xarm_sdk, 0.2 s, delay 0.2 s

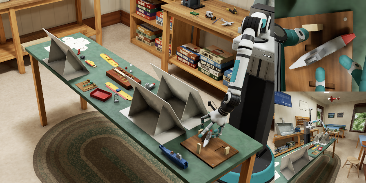R 661 94 74, 15 -36 -92, -32 86 -39, 68, tips 0 -41 146, 110 -36 132, 25 34 147, -25 34 147, -113 -37 129. Base. Camera 2186 952 1395, -62 -58 -53, -68 73 0
arm.set_servo_cartesian([660.8, 93.7, 74.5, -157.1, 1.0, -159.0])
arm.set_gripper_position(364)
arm.move_thumb(0.0, -41.1, 146.5)
arm.move_index(110.2, -35.6, 131.7)
arm.move_middle(24.5, 34.1, 146.6)
arm.move_ring(-24.8, 34.2, 146.7)
arm.move_little(-113.3, -37.0, 128.6)
base.move(0.0, 0.0, 0.0)

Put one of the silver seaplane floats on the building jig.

arm.set_servo_cartesian([670.8, 99.8, 71.2, -166.2, 7.4, -159.7])
arm.set_gripper_position(193)
arm.move_thumb(0.0, -24.3, 146.5)
arm.move_index(112.4, -36.6, 129.5)
arm.move_middle(14.4, 19.7, 146.7)
arm.move_ring(-14.8, 19.9, 146.8)
arm.move_little(-113.3, -37.0, 128.8)
